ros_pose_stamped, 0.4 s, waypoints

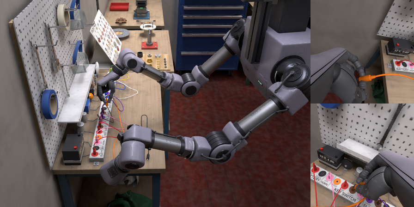R 668 -242 171, 5 31 -95, 99 -11 1, 3, tips 15 37 124, 21 53 125, 5 56 125, -12 42 56, -28 39 51. L 663 179 149, -25 -67 -70, -90 -11 42, 1, tips 15 -34 108, 22 -55 109, 5 -45 63, -12 -43 56, -28 -40 51. Base. Camera 682 1027 1000, -16 -81 -56, -98 19 0
right_pose: {position: {x: 0.6679, y: -0.2422, z: 0.1715}, orientation: {x: -0.735, y: -0.659, z: -0.123, w: 0.103}}
right_gripper: {position: 0.0026}
right_thumb: {thumb_x: 0.0147, thumb_y: 0.0370, thumb_z: 0.1241}
right_index: {index_x: 0.0210, index_y: 0.0534, index_z: 0.1252}
right_middle: {middle_x: 0.0050, middle_y: 0.0559, middle_z: 0.1254}
right_ring: {ring_x: -0.0117, ring_y: 0.0423, ring_z: 0.0560}
right_little: {little_x: -0.0276, little_y: 0.0394, little_z: 0.0508}
left_pose: {position: {x: 0.6633, y: 0.1790, z: 0.1487}, orientation: {x: 0.737, y: -0.555, z: 0.110, w: 0.369}}
left_gripper: {position: 0.0010}
left_thumb: {thumb_x: 0.0149, thumb_y: -0.0339, thumb_z: 0.1081}
left_index: {index_x: 0.0216, index_y: -0.0550, index_z: 0.1090}
left_middle: {middle_x: 0.0050, middle_y: -0.0448, middle_z: 0.0630}
left_ring: {ring_x: -0.0118, ring_y: -0.0428, ring_z: 0.0561}
left_little: {little_x: -0.0277, little_y: -0.0400, little_z: 0.0508}
base: {forward: 0.0000, left: 0.0000, turn_left: 0.000}

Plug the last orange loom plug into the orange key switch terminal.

right_pose: {position: {x: 0.6680, y: -0.3500, z: 0.1481}, orientation: {x: -0.810, y: -0.579, z: -0.074, w: 0.044}}
right_gripper: {position: 0.0000}
right_thumb: {thumb_x: 0.0169, thumb_y: 0.0569, thumb_z: 0.1165}
right_index: {index_x: 0.0201, index_y: 0.0429, index_z: 0.1208}
right_middle: {middle_x: 0.0050, middle_y: 0.0456, middle_z: 0.1205}
right_ring: {ring_x: -0.0115, ring_y: 0.0419, ring_z: 0.0562}
right_little: {little_x: -0.0273, little_y: 0.0391, little_z: 0.0515}
left_pose: {position: {x: 0.6696, y: 0.0695, z: 0.1312}, orientation: {x: 0.697, y: -0.531, z: 0.151, w: 0.457}}
left_gripper: {position: 0.0000}
left_thumb: {thumb_x: 0.0164, thumb_y: -0.0402, thumb_z: 0.1058}
left_index: {index_x: 0.0206, index_y: -0.0487, index_z: 0.1054}
left_middle: {middle_x: 0.0050, middle_y: -0.0443, middle_z: 0.0636}
left_ring: {ring_x: -0.0117, ring_y: -0.0429, ring_z: 0.0561}
left_little: {little_x: -0.0275, little_y: -0.0401, little_z: 0.0507}
